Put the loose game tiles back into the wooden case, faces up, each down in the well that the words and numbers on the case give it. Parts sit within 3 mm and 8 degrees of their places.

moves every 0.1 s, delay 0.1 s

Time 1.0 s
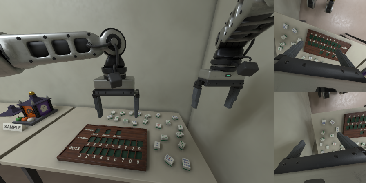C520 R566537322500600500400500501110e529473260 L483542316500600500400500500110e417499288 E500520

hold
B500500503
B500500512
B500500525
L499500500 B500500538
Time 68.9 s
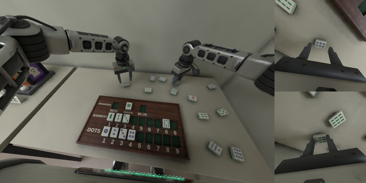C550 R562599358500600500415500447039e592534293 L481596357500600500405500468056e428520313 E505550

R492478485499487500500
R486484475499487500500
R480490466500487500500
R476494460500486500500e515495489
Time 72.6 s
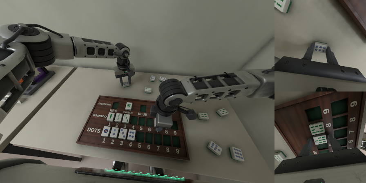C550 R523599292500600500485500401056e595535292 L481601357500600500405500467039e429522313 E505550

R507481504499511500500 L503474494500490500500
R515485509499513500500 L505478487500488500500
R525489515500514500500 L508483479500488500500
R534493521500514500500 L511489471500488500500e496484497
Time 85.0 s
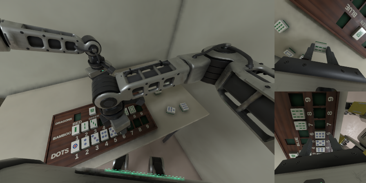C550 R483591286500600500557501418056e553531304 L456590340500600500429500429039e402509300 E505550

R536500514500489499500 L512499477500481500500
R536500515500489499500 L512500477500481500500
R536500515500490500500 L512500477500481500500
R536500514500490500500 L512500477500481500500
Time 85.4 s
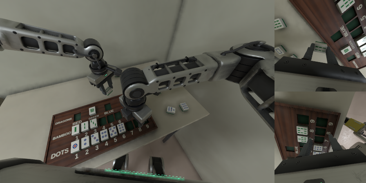C550 R501591293500600500571500430056e575529302 L462589329500600500455500411039e402506299 E505550

R536500514500489500500 L512500477500481500500
R535500514500489499500 L512500476499481500500
R535500514500489499500e533493485 L512500477499481500500e508493503
R536500515500489500500e533493482 L512500477500481499500
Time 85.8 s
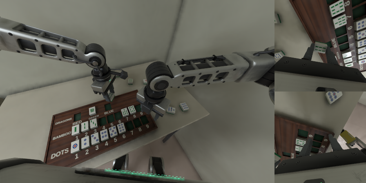C550 R514591298500600500580500440056e586528297 L466589320500600500478500402039e404505300 E505550

R536500514500489500500 L512500477500481500500
R536501514500489500500 L512501477500481500500
R535502514500489500500 L512501478500480500500
R532505513500489499500 L511503479500480500500
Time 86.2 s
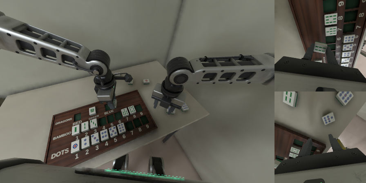C550 R532591305499600500590501456056e603527286 L472590309500600500509500400039e408503302 E505550

R527508511500490499500 L509505482499482500500
R520511508500492500500 L506508487500485500500
R512512505500494500500 L504508492500489500500
R505508502 L502505496500494499500
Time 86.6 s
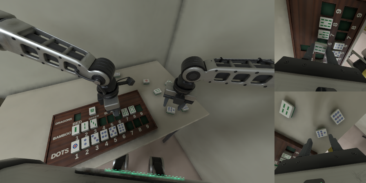C550 R542594309500600500595500467056e608527282 L475592303500600500532500405039e411503304 E505550

L500502499
hold
hold
R500506500 L500507500500500501500
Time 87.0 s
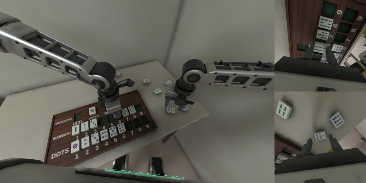C550 R543596310500600500595500470056e608528281 L476593302501600500537500407039e412504304 E505550

R500513500 L501513500
R500515500 L501515500
R500512500 L500512500e505504503
R500508500 L500509500
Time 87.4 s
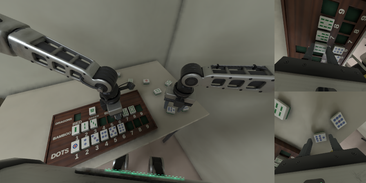C550 R543601310500600500595500470056e608530281 L476598301500600500537500407039e414507306 E505550

R500506500 L500505500
R500503500 L500503500
hold
hold
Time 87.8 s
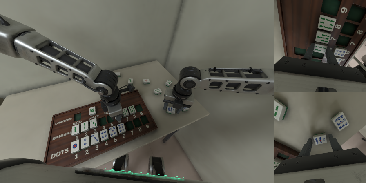C550 R543603310500600500595500470056e608532282 L476600302500600500537500407039e415507307 E505550

R500500500500500500474 L500500500500500500517
hold
hold
hold
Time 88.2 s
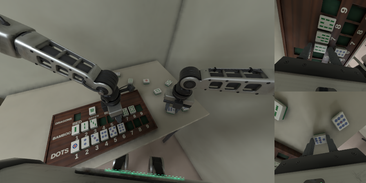C550 R543603310500600500595500470039e608532282 L476600302500600500537500407056e415507307 E505550

R500498500500501500500 L500499500
R500488500500503500500 L500493500500501500500
R500478500500506500500e501486500 L500486501500503500500
R496475498500510500500 L501483505500505500500
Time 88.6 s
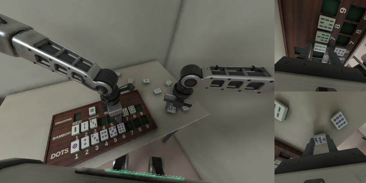C550 R543598310500600500594500465039e608529281 L476597302500600500535500406056e414505306 E505550

R490476496500513500500 L502484511500507500500
R481481493500515500500 L504488522500507500500
R473487490500515500500 L507492532500507500500
R466493486500515500500 L509496541500507500500
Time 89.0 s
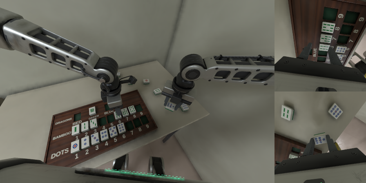C550 R537591307500600500586500449039e606526284 L477592309500600500526500404056e413503305 E505550

R461497485500515500500 L509498546500508500500
R459499484499515500500 L509499548500508500500e515506508
R459500484499515500500 L510499548500507500500e518507509
R460500484500515500500 L510500548501507500500e519509509
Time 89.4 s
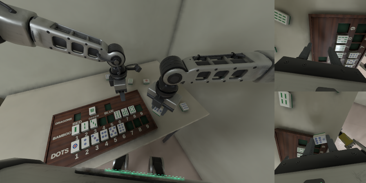C550 R518589300501600500571499429039e590527295 L482591331500600499514499401056e420507309 E505550

R460500484500515501500 L510501548501507500500
R459500484500515501500 L510501548500507500500
R460501484500515500500 L509501548500508500500
R464504486500515500500 L508504543501508500500
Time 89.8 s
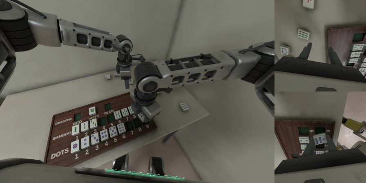C550 R503589294500600500556500417039e577528301 L486591348500600499505499400056e427511312 E505550

R469506488500514500500 L507507537501507500500
R478508491500511500500e475504503 L506510527501505500500
R487508494500508501500e485502501 L503511517501504500500
R494505498500505501500e494503500 L501508508
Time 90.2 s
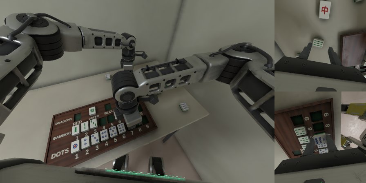C550 R491593289500600500538500408039e561531304 L489596363500600499495499400056e440520314 E505550

Re499502500
hold
hold
hold
R500500500
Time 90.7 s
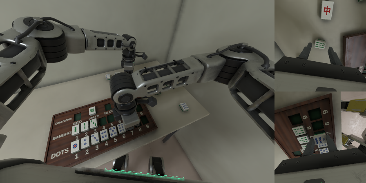C550 R490593289500600500537500407039e561531304 L489596363500600500494500400056e440520315 E505550

R500504500 L500503501
R500510500 L500510501
R499514500 L500514500
R499514500 L500514499
R500511500 L500511499
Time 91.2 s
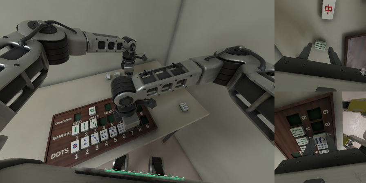C550 R490597289500600500537500407039e561533304 L489599364500600500495500400056e441522315 E505550

R501507500 L500507500
R500504500 L500504500
hold
hold
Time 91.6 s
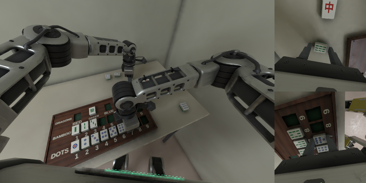C550 R490600289500600500537500407039e560535304 L489603364500600500494500400056e441525315 E505550

R500500500500500500517 L500500500500500500474
hold
hold
hold
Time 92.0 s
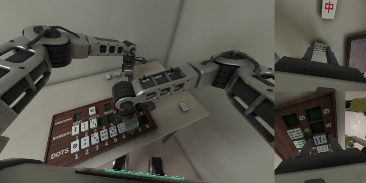C550 R490600289500600500537500407056e560535304 L489603364500600500494500400039e441525315 E505550

R500499500 L500498500
R500493500 L500489500500499500500
R501486500500501500500 L500478500500497499500
R505483502500502500500 L501474496500495499500
R511484504500503500500 L502476492500494500500
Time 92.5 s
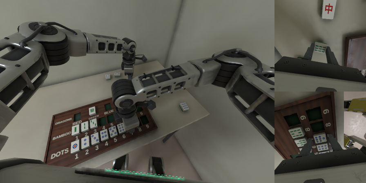C550 R490597289500600500536500407056e561534304 L489598364500600500496500400039e440522315 E505550

R522487508500503500500 L504481484500494501500
R532491511500503500500 L506487477500494500500e491481497
R540495514500503500500 L507493471500493500500
R544498516500503500500 L508496468499493500500
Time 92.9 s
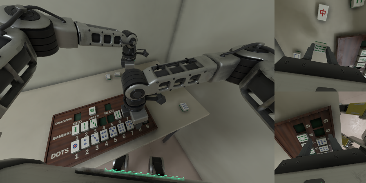C550 R501591293500600500532500405056e576530301 L491590356500600501507501400039e435513313 E505550

R547499517500503499500 L509499466499494500500
R547500517500503499500 L508500466500494500500
R547500517500503500500 L509500466500494500500
R547500517500503500500e540492474 L509499466499493500500
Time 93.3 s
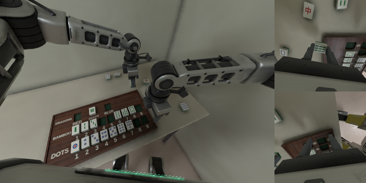C550 R519591299500600500528500404056e591529295 L494590343500600501515501401039e433509312 E505550

R548500517500504499500e535493473 L509500466499493500500
R547500517500504499500 L508500466500494500500
R547501517500503500500 L509500466500494500500
R546503517500503500500 L509502466500494500500
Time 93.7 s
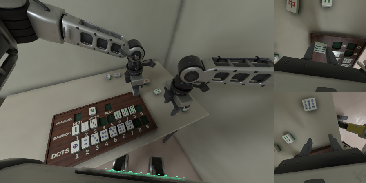C550 R542591308500600500522500402056e610527279 L498590326500600500526500403039e434505311 E505550

R542505516500503500500 L508503470500494500500
R536508513500503499500 L506506474499494500500
R526510509 L504508481499495500500
R516511506501502500500 L503508488499496500500
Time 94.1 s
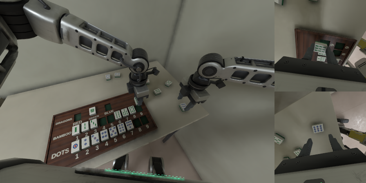C550 R557593313500600500518500402056e616528272 L501591315500600500533500406039e436504311 E505550

R507508503 L502505495
hold
hold
hold
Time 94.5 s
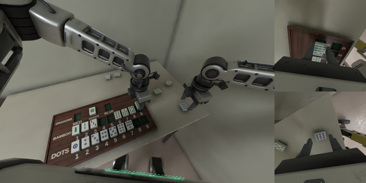C550 R562597315500600500517500401056e617529270 L502593312500600499537500407039e438505312 E505550

L500500500
hold
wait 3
R500506500 L500507500501500500500e503501500
R500513500e498502503 L500513500e505503501
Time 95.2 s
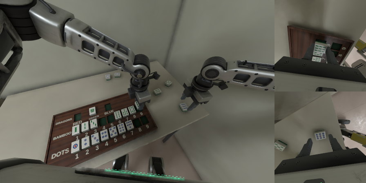C550 R562597315500600501517501401056e617529270 L501594312500600500537500407039e438505312 E505550

R501515500 L500514499
R501511500 L500512500
R500509499 L500509500
R500506500499501500500 L500506500
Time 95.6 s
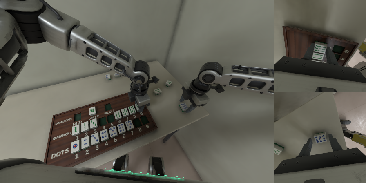C550 R562602314500600500517501401056e617530270 L501600312500600500536500407039e440507313 E505550

L500503500
hold
hold
R500500500500500500474 L500500500500500500517
hold
